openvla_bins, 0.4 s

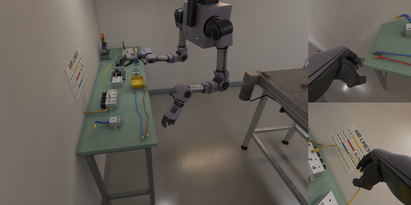R -257 -316 1546, -72 53 46, -62 -17 -77, 30, tips 15 25 125, 22 69 126, 5 70 126, -11 40 66, -27 37 59. L 79 127 1154, -14 74 66, 60 -46 65, 30, tips 15 -25 125, 22 -69 125, 5 -70 125, -11 -40 66, -27 -38 59. Base. Camera 904, -4 -80 -60

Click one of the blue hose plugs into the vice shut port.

128 128 128 128 128 128 79 128 128 128 128 128 128 128 128 128 128 128 128 128 128 128 128 128 128 128 128 128 79 128 128 128 128 128 128 128 128 128 128 128 128 128 128 128 122 78 80
